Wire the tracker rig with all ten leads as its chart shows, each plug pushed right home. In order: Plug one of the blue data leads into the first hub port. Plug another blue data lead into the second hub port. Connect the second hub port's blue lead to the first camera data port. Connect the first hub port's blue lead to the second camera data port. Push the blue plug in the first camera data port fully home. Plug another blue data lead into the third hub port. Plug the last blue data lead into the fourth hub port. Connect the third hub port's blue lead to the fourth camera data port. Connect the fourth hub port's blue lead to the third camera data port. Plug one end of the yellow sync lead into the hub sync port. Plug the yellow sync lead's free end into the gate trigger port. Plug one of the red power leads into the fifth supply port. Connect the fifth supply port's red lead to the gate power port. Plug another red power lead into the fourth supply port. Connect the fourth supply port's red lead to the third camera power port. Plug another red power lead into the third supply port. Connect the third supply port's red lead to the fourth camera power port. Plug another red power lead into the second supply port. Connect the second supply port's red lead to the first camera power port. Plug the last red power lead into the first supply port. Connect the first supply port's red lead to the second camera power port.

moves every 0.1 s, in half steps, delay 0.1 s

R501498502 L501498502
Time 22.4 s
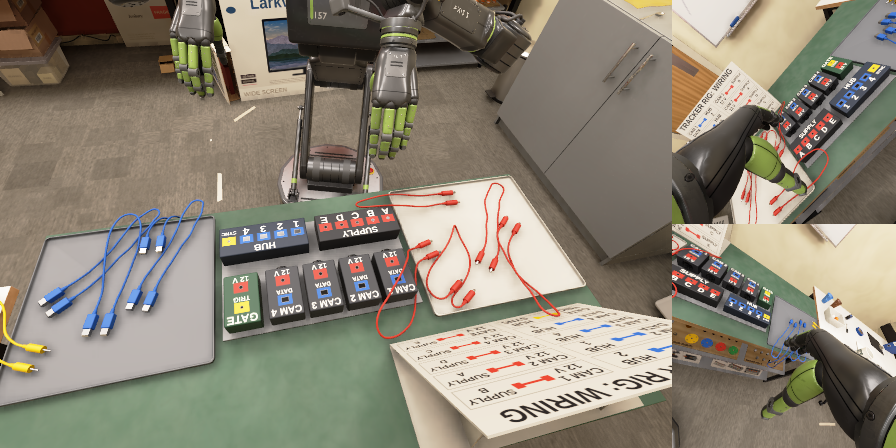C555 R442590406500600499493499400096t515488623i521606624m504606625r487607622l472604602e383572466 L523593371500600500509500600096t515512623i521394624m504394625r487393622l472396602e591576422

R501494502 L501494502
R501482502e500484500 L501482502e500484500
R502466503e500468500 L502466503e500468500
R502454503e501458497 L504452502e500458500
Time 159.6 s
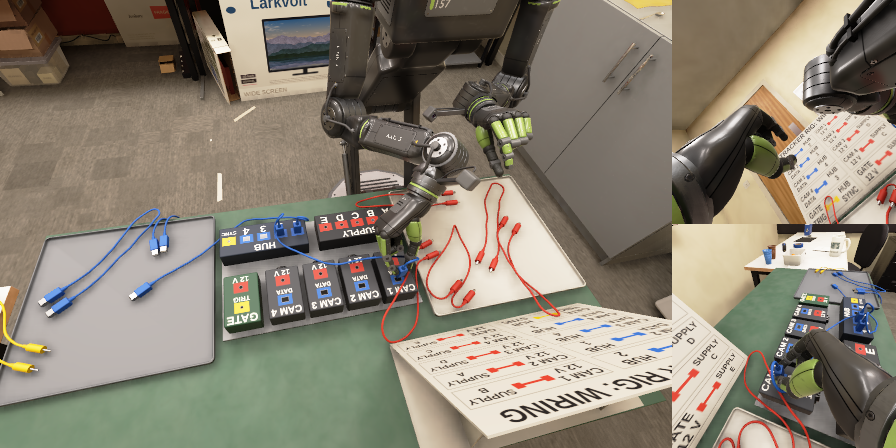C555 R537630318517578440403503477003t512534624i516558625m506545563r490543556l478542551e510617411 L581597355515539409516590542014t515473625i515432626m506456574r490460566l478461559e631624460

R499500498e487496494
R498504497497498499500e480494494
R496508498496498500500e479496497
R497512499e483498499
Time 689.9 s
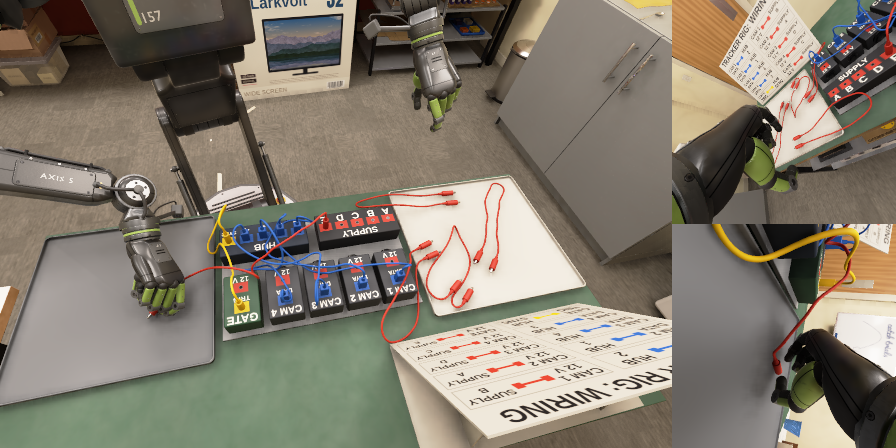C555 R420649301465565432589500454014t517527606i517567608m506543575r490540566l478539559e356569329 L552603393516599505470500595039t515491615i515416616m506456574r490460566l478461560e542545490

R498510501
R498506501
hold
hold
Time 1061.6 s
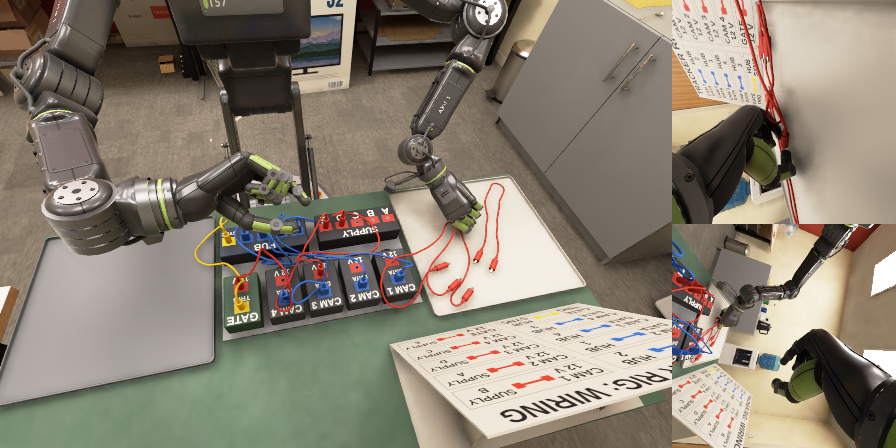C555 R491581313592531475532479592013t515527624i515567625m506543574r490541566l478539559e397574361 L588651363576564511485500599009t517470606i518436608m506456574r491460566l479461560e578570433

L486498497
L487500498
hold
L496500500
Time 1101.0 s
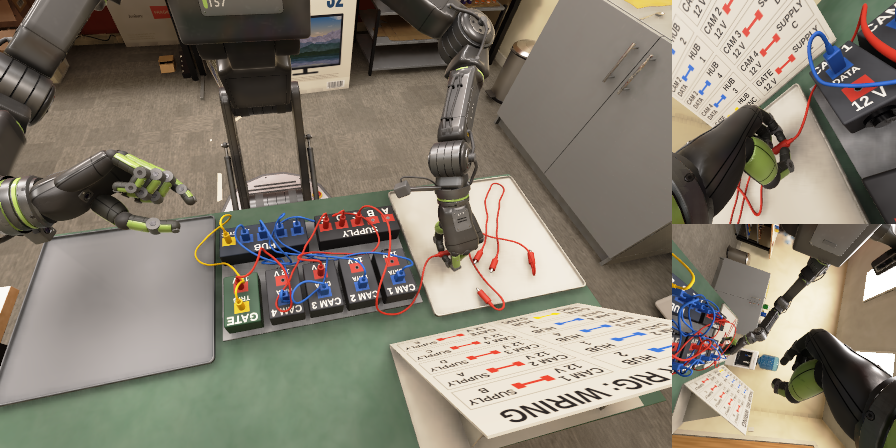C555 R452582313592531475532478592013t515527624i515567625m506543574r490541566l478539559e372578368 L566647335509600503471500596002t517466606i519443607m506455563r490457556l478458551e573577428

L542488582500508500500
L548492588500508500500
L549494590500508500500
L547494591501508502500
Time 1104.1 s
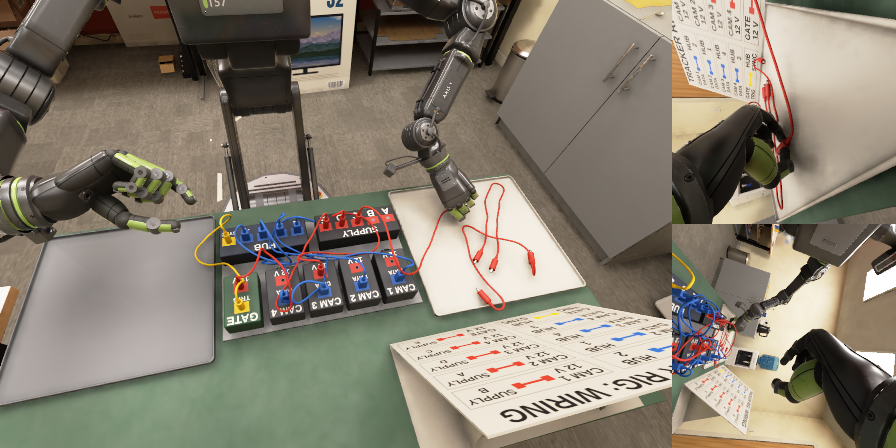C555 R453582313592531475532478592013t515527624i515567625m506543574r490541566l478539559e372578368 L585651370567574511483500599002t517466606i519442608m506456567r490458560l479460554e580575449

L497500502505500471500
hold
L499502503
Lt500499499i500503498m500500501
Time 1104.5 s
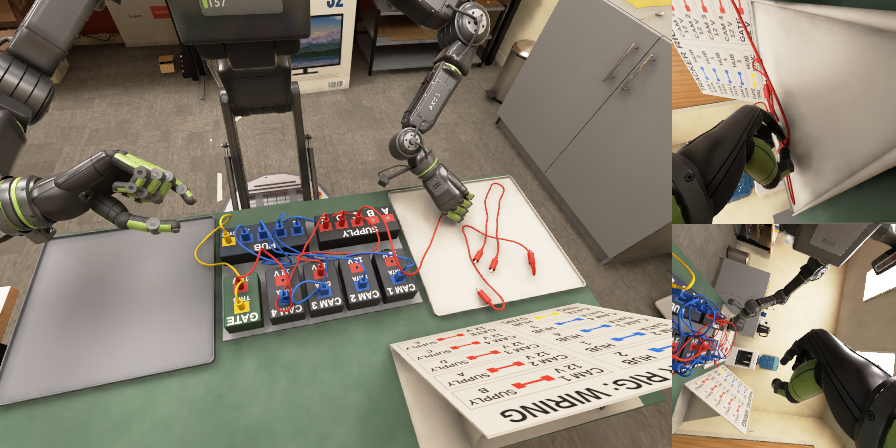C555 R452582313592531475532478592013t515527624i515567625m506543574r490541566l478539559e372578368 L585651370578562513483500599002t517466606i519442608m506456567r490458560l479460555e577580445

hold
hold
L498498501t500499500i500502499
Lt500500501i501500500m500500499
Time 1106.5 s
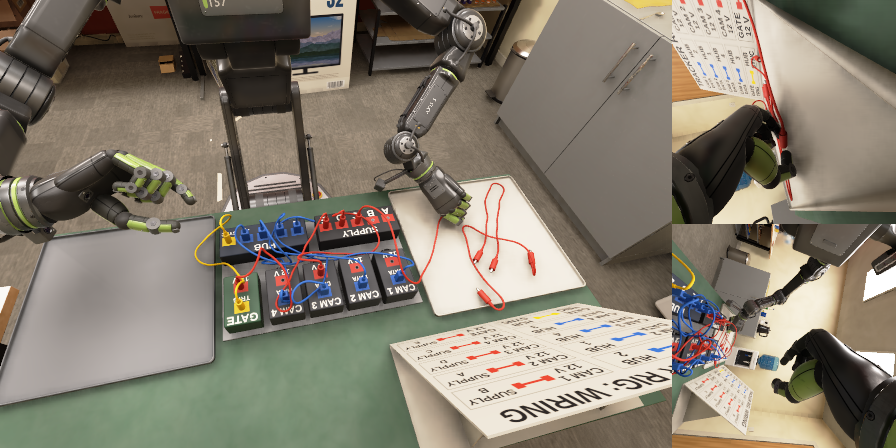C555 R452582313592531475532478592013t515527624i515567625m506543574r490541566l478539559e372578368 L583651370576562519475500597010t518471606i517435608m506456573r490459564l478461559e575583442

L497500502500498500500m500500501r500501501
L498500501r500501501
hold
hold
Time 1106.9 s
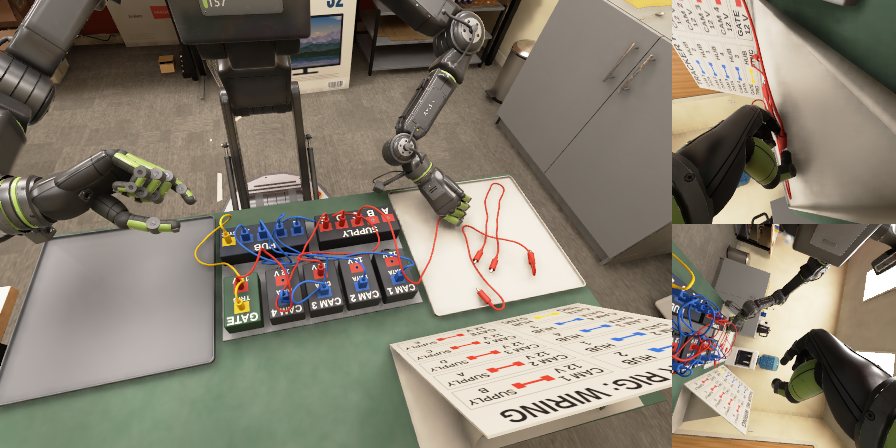C555 R452582313592531475532478592013t515527624i515567625m506543574r490541566l478539559e372578368 L583652370576562520474500597010t517471606i517435608m506456574r490459565l478461560e574583442

L500498500t500495501i501505500
hold
L500498500i501506500
Lt500498499i500506499
Lt500498499i500506499
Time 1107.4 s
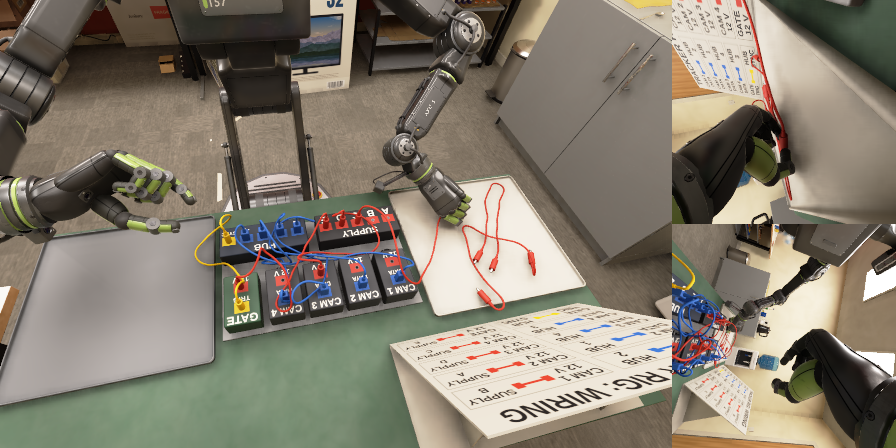C555 R452582313592531475532478592013t515527624i515567625m506543574r490541566l478539559e372578368 L583652369576562520475500597004t517467607i518440609m506456574r490460566l478461560e574583441

Lt500502499i500502499
Lt501499498i501503498m500500498r500500499l501500498
Lt501497497i501504497m500500497r500500497
Li501503498m500500497l501499497
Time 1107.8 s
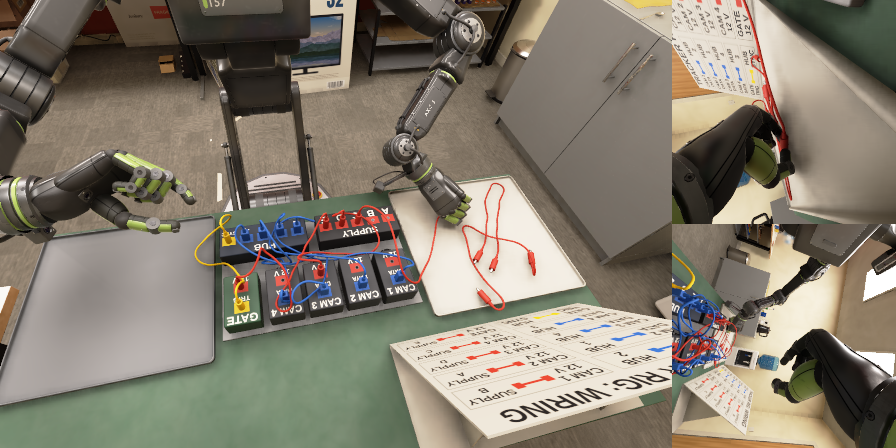C555 R452582313592531475532478592013t515527624i515567625m506543574r490541566l478539559e372578368 L583652369576562520475500597003t517468606i518442608m507456573r490460565l479461559e574583441

Lt500497499i500504499m500500497r500500497
Lt500499500i500502500m500500497r500500497l501500497
L500498500m500500497l500500498
Lm500500497r500499498l500500498
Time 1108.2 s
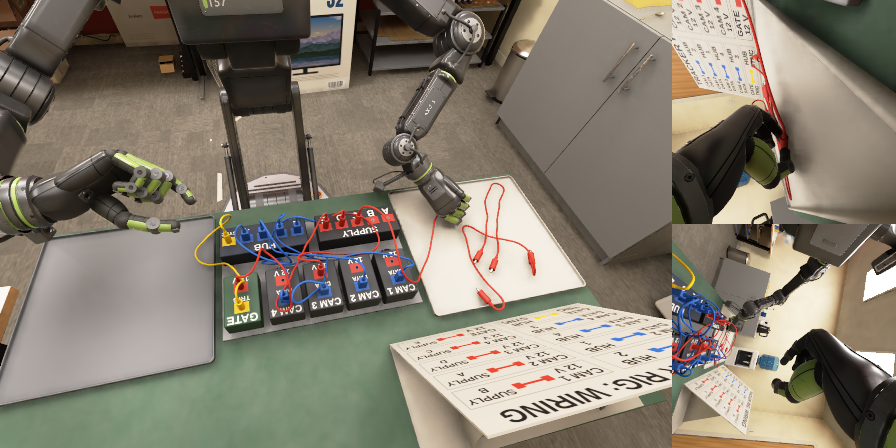C555 R452582313592531475532478592013t515527624i515567625m506543574r490541566l478539559e372578368 L583652369576562520475500597002t517466606i518442608m507456570r490460562l479460556e574583441

L500498500m500500499l500499499
L499496498
L495494496499502498500t501498499i501503499
L490494492499504498500t500499499i500502499
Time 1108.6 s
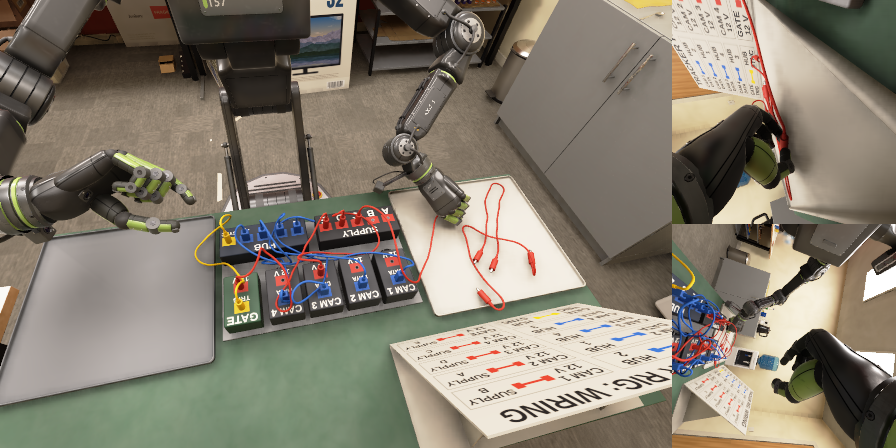C555 R452582313592531475532478592013t515527624i515567625m506543574r490541566l478539559e372578368 L583651369576562520475500597002t517467606i518442608m507456568r490459560l479460554e574583441

L484496486500504500500
L481496484500504500500
L483498484500504500500
L488500488500504500500
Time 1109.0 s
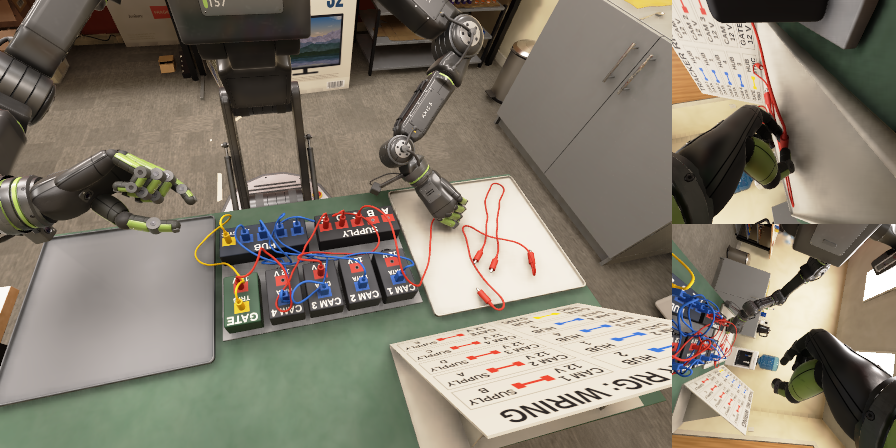C555 R453582313592531475532478592013t515527624i515567625m506543574r490541566l478539559e372578368 L580651366577562518477500597002t517467606i518442608m507456568r490459560l479460554e573584439

L494500494
L497500499
hold
hold
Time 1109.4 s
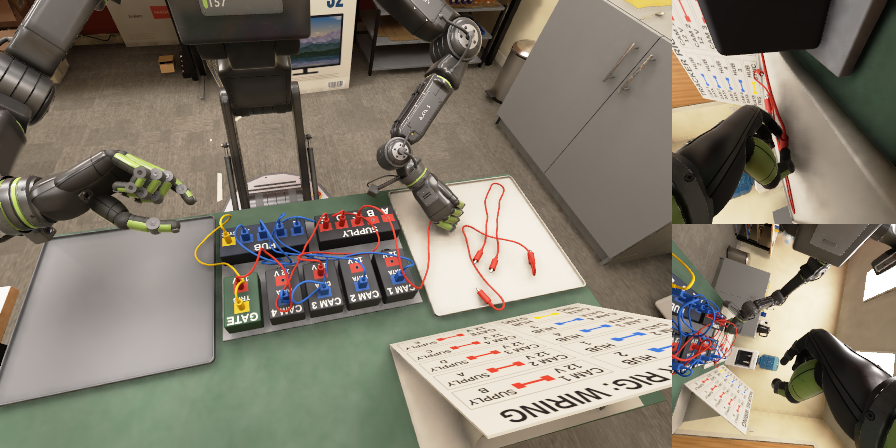C555 R452582313592531475532478592013t515527624i515567625m506543574r490541566l478539559e372578368 L578652364577561517479500598002t517467606i518442608m507456568r490459560l479460554e572585438

hold
Li500501500
Lt500501500i500499500
Lt500503500i500497500
Lt500505501i499496500
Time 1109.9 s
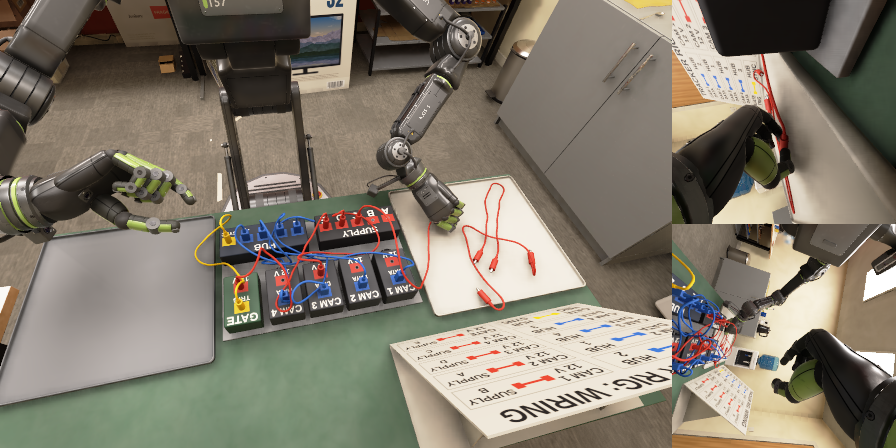C555 R452582313592531475532478592013t515527624i515567625m506543574r490541566l478539559e372578368 L578652364577562517479500598004t517468606i518441608m507456568r490459560l479460554e572585438

hold
Lt500502500
Li500499500
hold
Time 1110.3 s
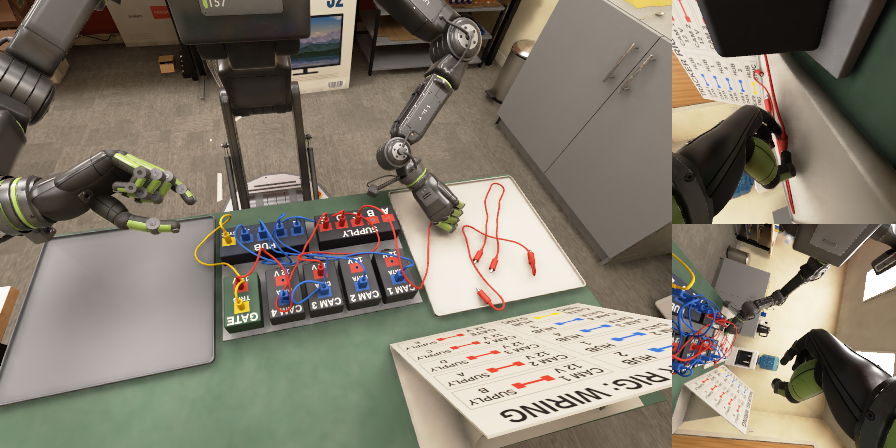C555 R452582313592531475532478592013t515527624i515567625m506543574r490541566l478539559e372578368 L578652364577562517479500598009t517471606i518438608m507456568r490459560l479460554e572585438

L498496501
hold
L494496499t500499500i500499500m500500501r500500501l500500501
L492498498m500500504r500501503l500500502
L493498500m500500505r500502503
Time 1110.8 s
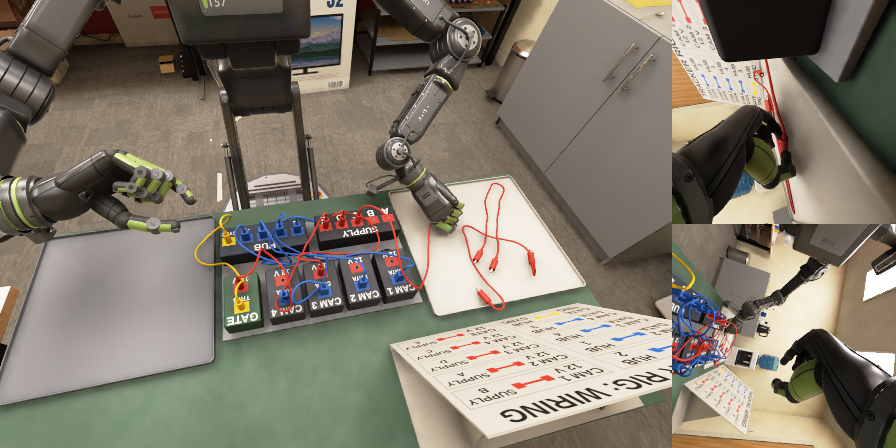C555 R453582313592531475532478592013t515527624i515567625m506543574r490541566l478539559e372578368 L578652364577562517479500598009t517471606i518437608m507456568r490459560l479460555e572585438

L494498501r500501503l500500502
L494500501m500500503r500500502
Lr500500502l500500502
Lr500500502
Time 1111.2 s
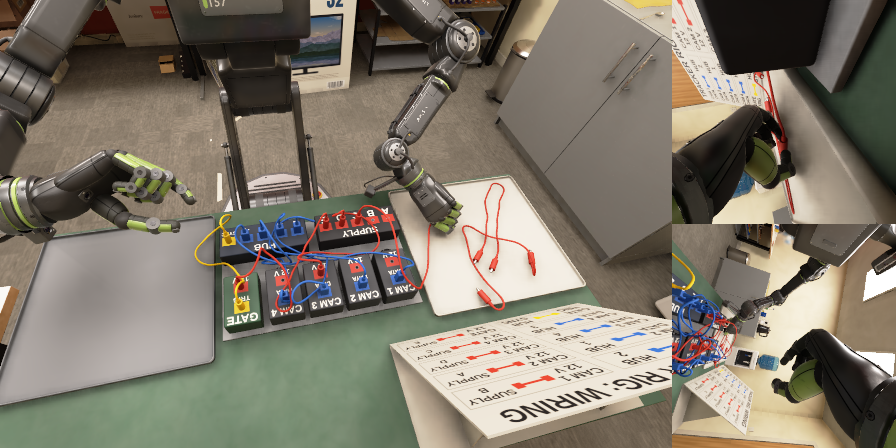C555 R452582313592531475532478592013t515527624i515567625m506543574r490541566l478539559e372578368 L577652364577561517479500598008t517470606i518436608m507457574r490460565l478460558e572586437

Lt501500500
Ll500501501
Ll501501501
Lt501498500i500502500
Lt501495500i501505500
hold
L498500501i501505500
Lt500498500i500506500
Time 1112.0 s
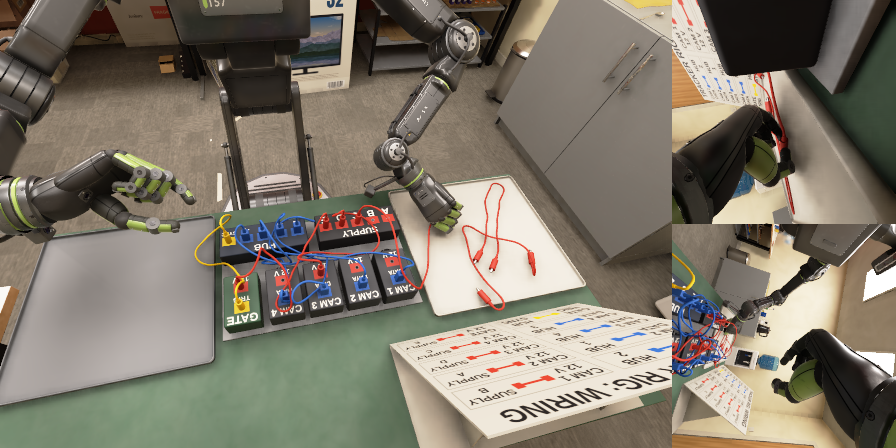C555 R452582313592531475532478592013t515527624i515567625m506543574r490541566l478539559e372578368 L577651363577562516479500598003t518466606i518439608m507456574r490460566l479461559e572586437

Lt500503500
Lt500501499i500503498
Lt501497497i501504496m500500497r500499498l500500498
Lr500500497
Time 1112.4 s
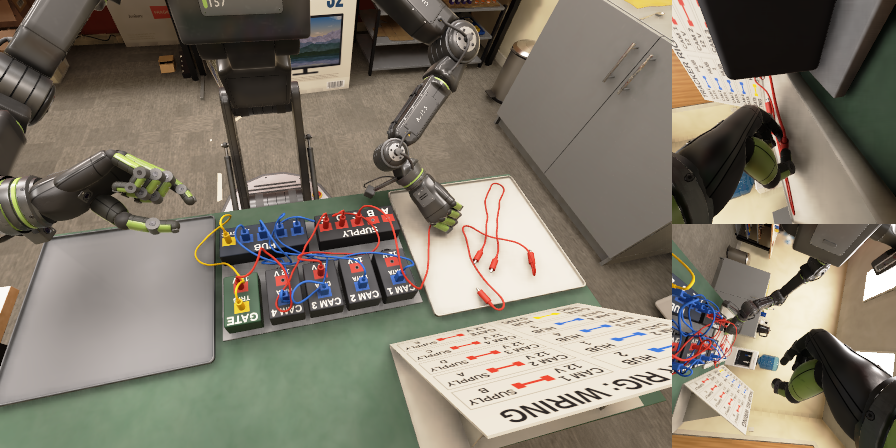C555 R452582313592531475532478592013t515527624i515567625m506543574r490541566l478539559e372578368 L576652363577562516479500598003t518467606i518442608m507456573r490460565l479461559e572586437

Lt500496499i501505498m500500497l500500497
Lm500500497r500500497
Lm500500497r500500497l501499498
Lm500500497r500500497l501499498
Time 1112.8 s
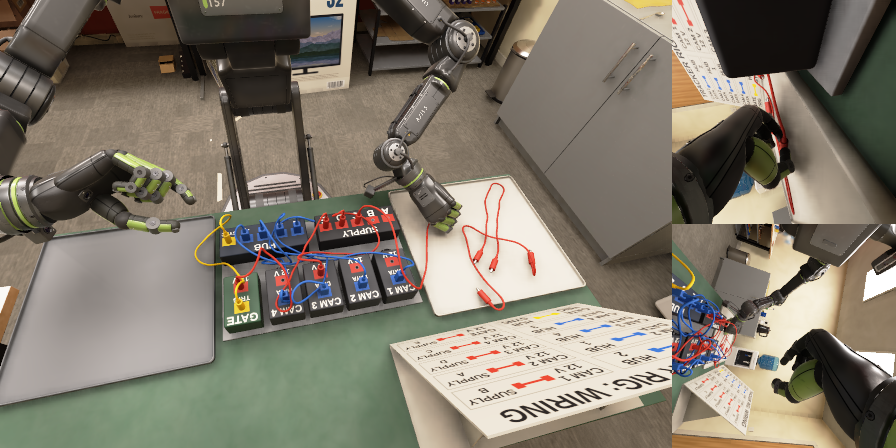C555 R452582313592531475532478592013t515527624i515567625m506543574r490541566l478539559e372578368 L576652363577562516479500598002t517466606i518442608m507456570r490460562l479460556e572586437

Lt501496498m500500497r500500497l500499498
hold
Lm500500497r500499497l500500498
hold
Lm500499497l500499498
Lt501493497i501507497r499499499
Lt501492496i501508496
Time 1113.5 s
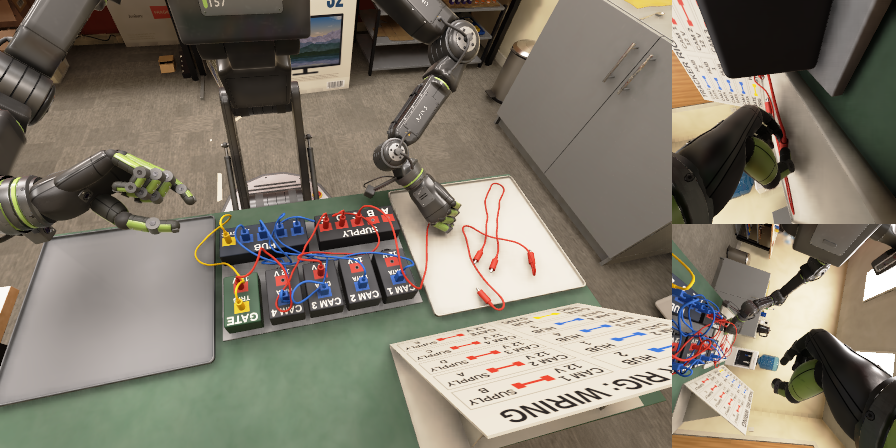C555 R452582313592531475532478592013t515527624i515567625m506543574r490541566l478539559e372578368 L576652363577562516479500598002t517466606i518442608m507456564r491459557l479459552e572586437

L499498503t501491496i502509496r499499499
L499496503r500498499l500500499
L501490502t501492496
L501482502t501494497i501506497
L501470502t501496498i500504498e509482499
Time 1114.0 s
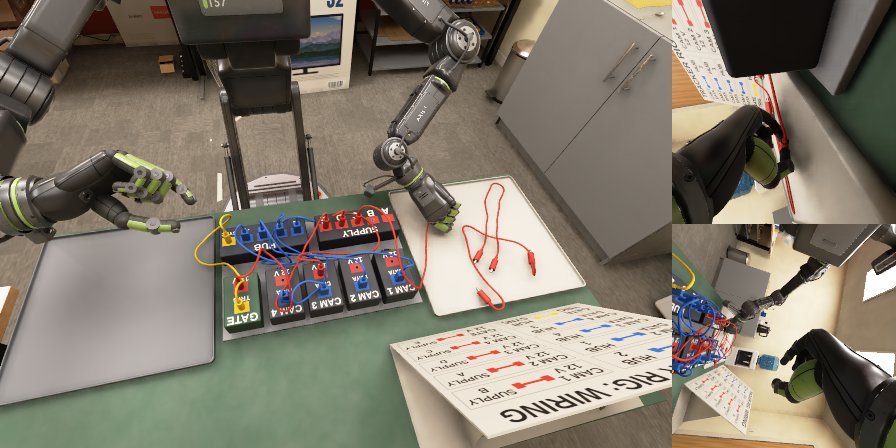C555 R453582313592531475532478592013t515527624i515567625m506543574r490541566l478539559e372578368 L576651363577562517479500598002t517466606i519443608m507455563r490457556l478458551e572585438

L499464503m500500501r500500501l500500501
L499468503
L498476501l501500501
L500484500
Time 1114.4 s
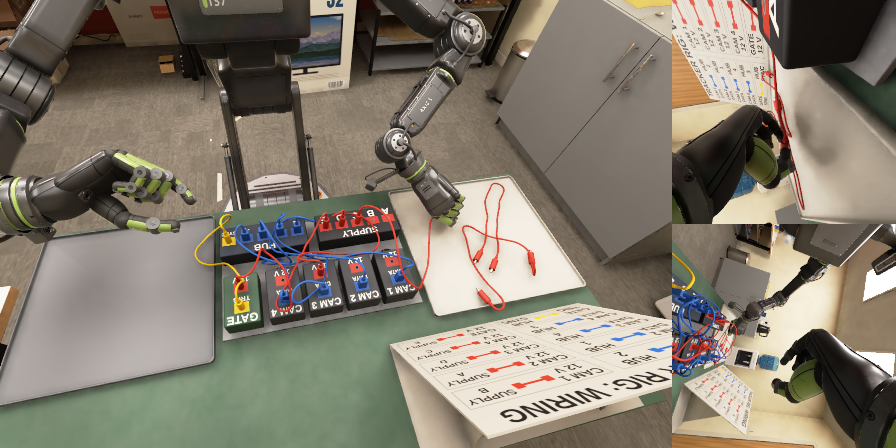C555 R452582313592531475532478592013t515527624i515567625m506543574r490541566l478539559e372578368 L576645364577562516479500598002t518466606i519443608m507455564r490457556l478458551e574582438

hold
hold
L498488497498498504500
L495476489496494509500
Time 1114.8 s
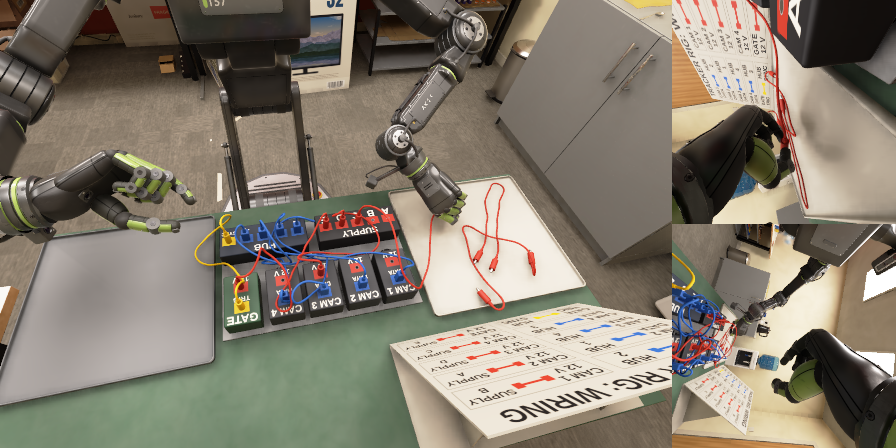C555 R452582313592531475532478592013t515527624i515567625m506543574r490541566l478539559e372578368 L576643363577562517479500598002t518466606i519443608m507455564r490457557l479458552e574581438

L495460477494488518500
L493448466493482523500
L489444460491480527500
L486446455489480528500
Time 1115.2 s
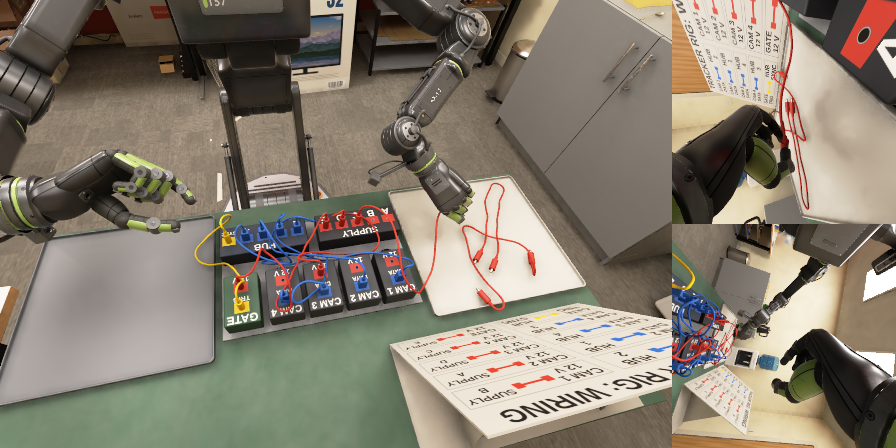C555 R453582313592531475532478592013t515527624i515567625m506543574r490541566l478539559e372578368 L575636359567571520471501596002t518466606i519443608m507455564r490457557l479458552e575580436

L479452447488480526500
L475460440488480526500
L473464437485480526500e476496446
L470464436483480525500
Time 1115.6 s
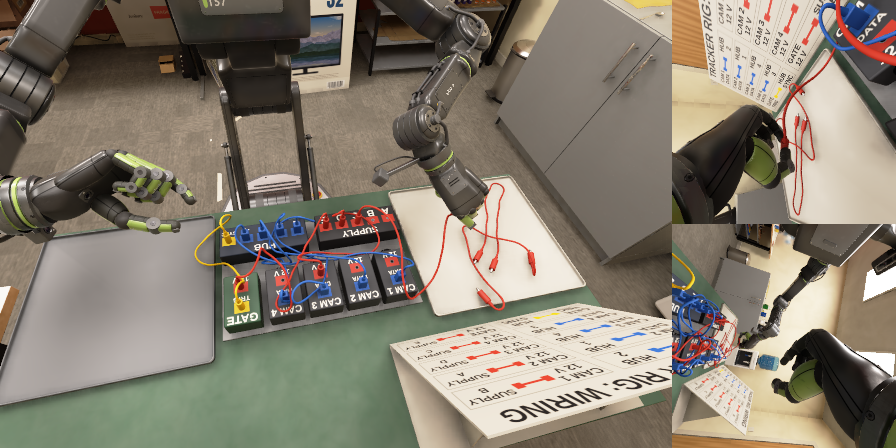C555 R453582313592531475532478592013t515527624i515567625m506543574r490541566l478539559e372578368 L571627347548585522456501590002t518466606i519443608m507455564r490457557l479458552e571579427

L470464436483480525500
L468464437484480524500
L465468439481480523500
L460472443480480522500
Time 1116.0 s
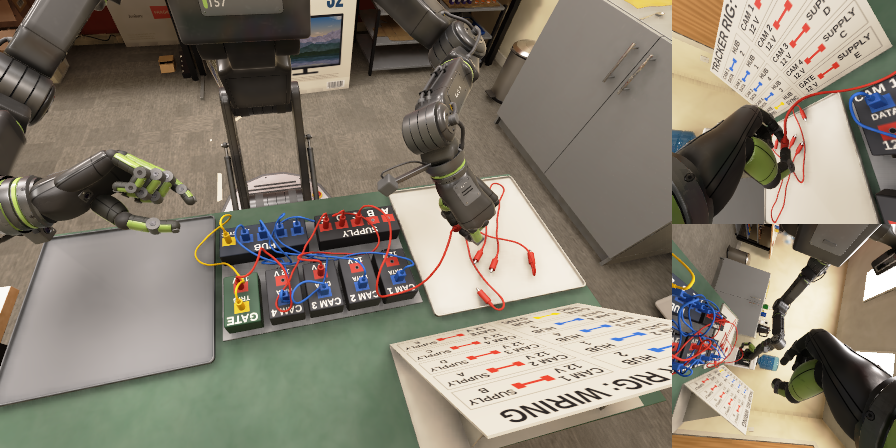C555 R452582313592531475532478592013t515527624i515567625m506543574r490541566l478539559e372578368 L564620332528595517442502582002t518466606i519443608m507455564r490457557l479458552e565578416

L453476447479480520500
L445480449478480518500
L443480450478478518500
L443482453477478519500
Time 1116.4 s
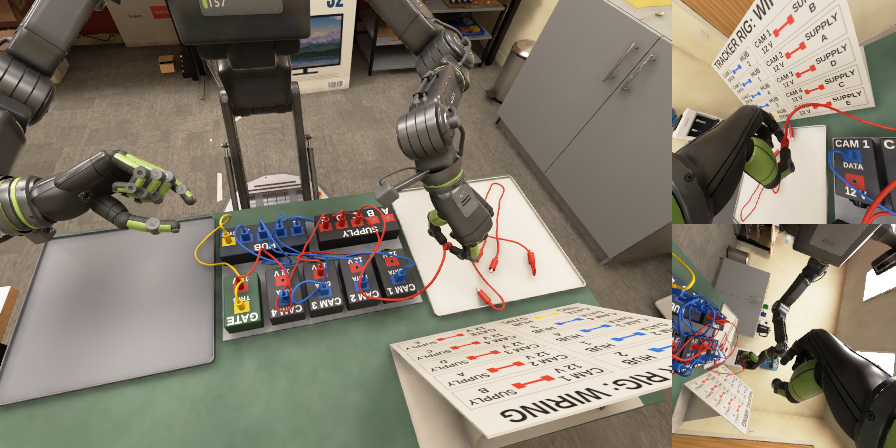C555 R452582313592531475532478592013t515527624i515567625m506543574r490541566l478539559e372578368 L551614317508600504429503570002t518466606i519443608m507455564r490457557l479458552e554579404

L440484457476480517500
L437486463474480516500e460506473
L427488477474480516500e464510480
L419490491476480515500
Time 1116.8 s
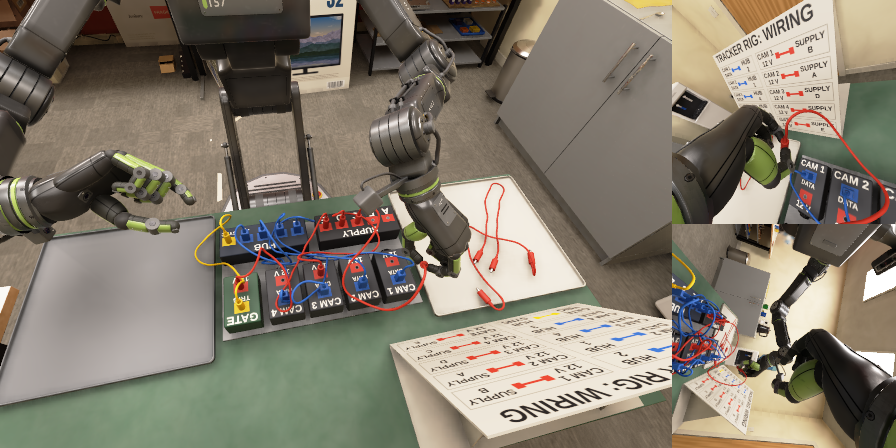C555 R452582313592531475532478592013t515527624i515567625m506543574r490541566l478539559e372578368 L537611307496599486418505557002t518466606i519443608m507455564r490457557l479458552e546581399

L414494502475480513500
L413494507473480514500i500503499
L410498511474480511500
L410500514474480511500e449528494
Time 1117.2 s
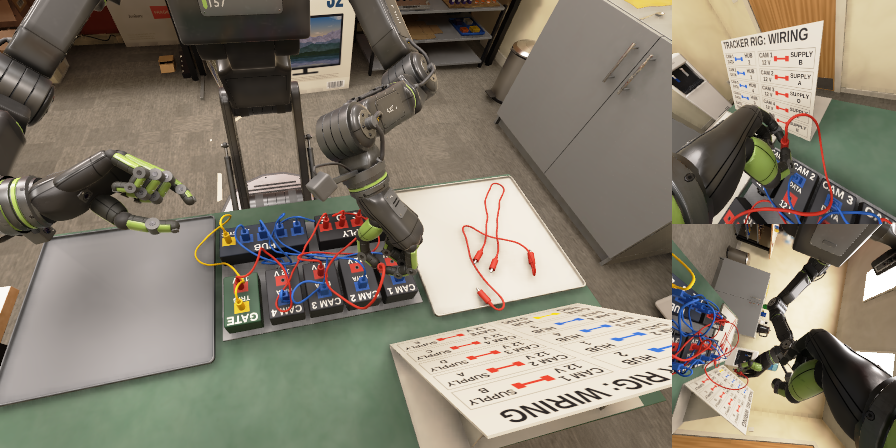C555 R452582313592531475532478592013t515527624i515567625m506543574r490541566l478539559e372578368 L518610306489593466410505542002t518466606i518443608m507455564r490457557l479458552e537588398

L409508521476480510500e450528498
L409514528476482508500e446532503
L409520535478484506500e442534505
L414524539482486504500
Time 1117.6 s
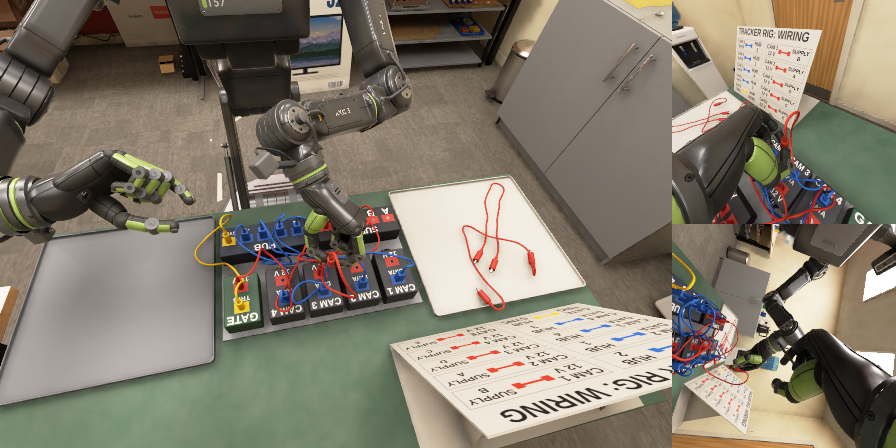C555 R452582313592531475532478592013t515527624i515567625m506543574r490541566l478539559e372578368 L500612309489586450405505529002t518466606i518443609m507455564r490457557l479458552e529593398

L428528533486488504500
L445530522488492503500
L470528512494496501500
L489520505
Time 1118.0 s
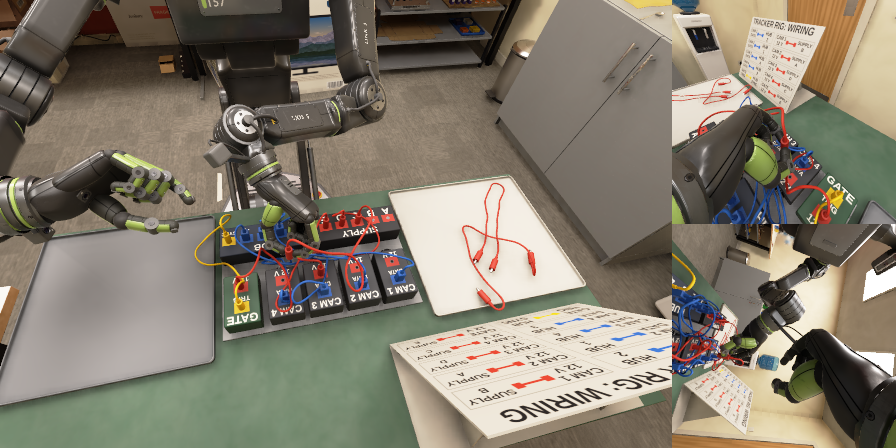C555 R452582313592531475532478592013t515527624i515567625m506543574r490541566l478539559e372578368 L484618315492579439402505520002t518466606i518443609m507455564r490457557l479458552e517600401

L498510501
L501502502
hold
hold
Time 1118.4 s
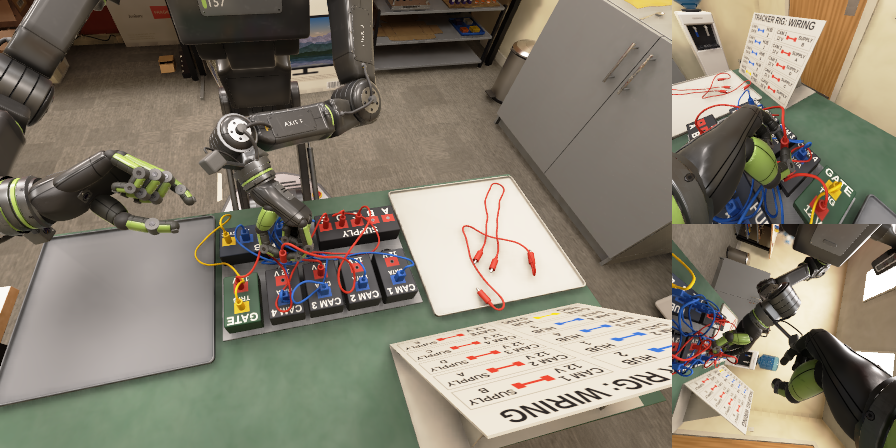C555 R452582313592531475532478592013t515527624i515567625m506543574r490541566l478539559e372578368 L482621315492579439402505520002t518466606i518443609m507455564r490457557l479458552e516601401

hold
hold
L504498502
hold
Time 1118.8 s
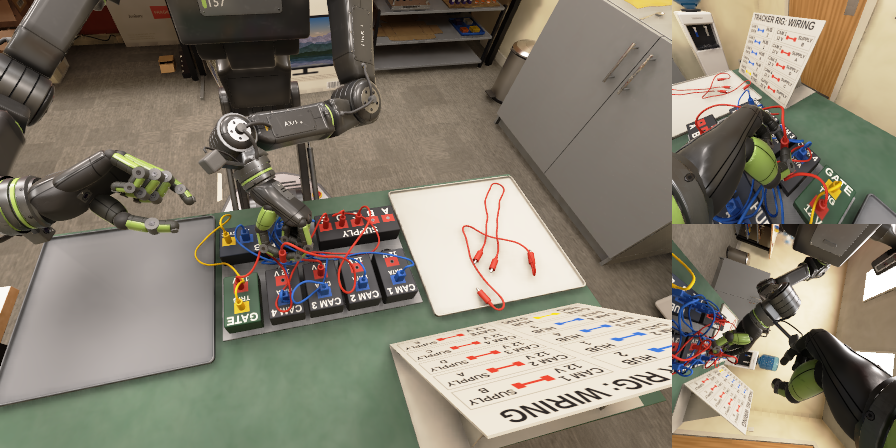C555 R452582313592531475532478592013t515527624i515567625m506543574r490541566l478539559e372578368 L482621316492579439402505520002t518466606i518443609m507455564r490457557l479458552e516601401

hold
hold
R513506494500506500500 L502500503
R530518484501514502500 L503506505
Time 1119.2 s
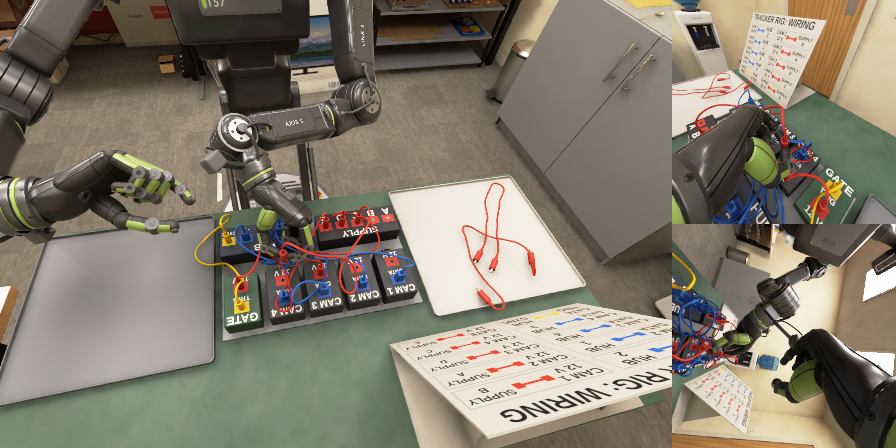C555 R452582313592531475532478592013t515527624i515567625m506543574r490541566l478539559e372578368 L482621316492579439402505520002t518466606i518443609m507455564r490457557l479458552e516601401

R552532475503522505500 L505512504
R569540464504530507500 L505518504
R577546457503536508500 L505522504
R578548454503538508500 L503522505500502500500
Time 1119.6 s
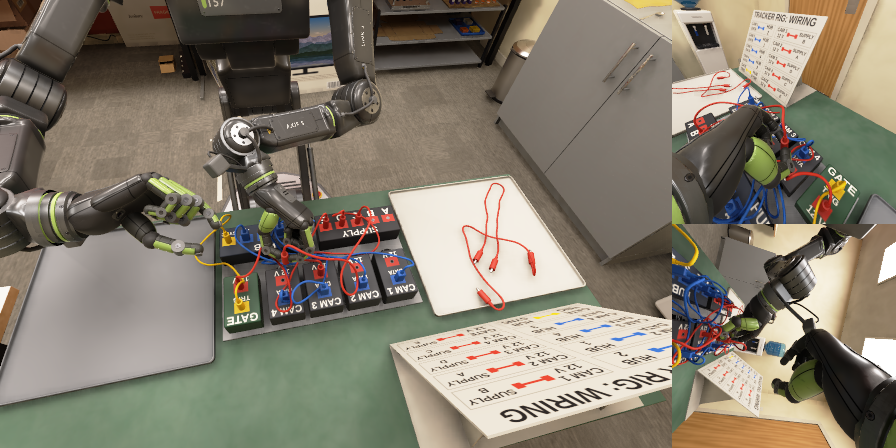C555 R462589306586535462547478585013t515527624i515567625m506543574r490541566l478539559e377581368 L483624316492579439402505520002t518466606i518443609m507455564r490457557l479458552e516602403

R579548453504538507500 L499522503i501505497e504502502
R580550455506538506500 L498520501500502500500
R579548456506538506500 L499514498500504500500
R574546456504536507500e567500494 L495512496
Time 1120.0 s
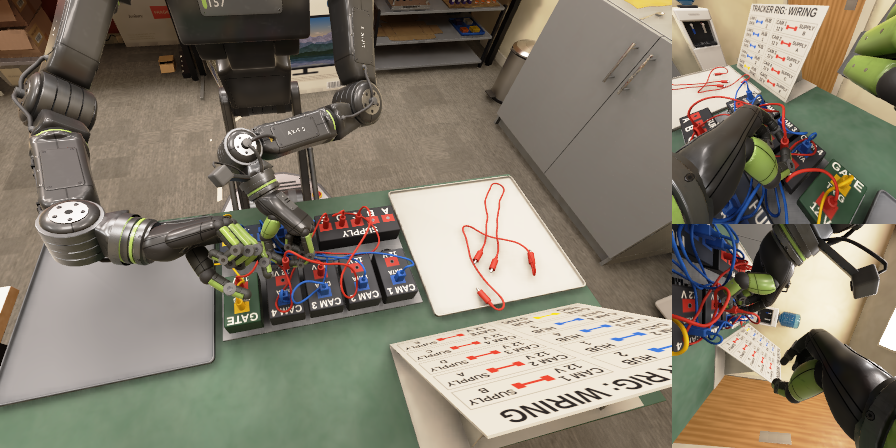C555 R479600295570540442569478568013t515527624i515567625m506543574r490541566l478539559e389585367 L483629316491579439402505521002t518466606i518443608m507455564r490457557l479458552e517603404

R557532467503528505500e558494495 L494508494500504500500
R538520479501520502500e546496498 L491504494
R518510491 L492502495498504501500
L493502497
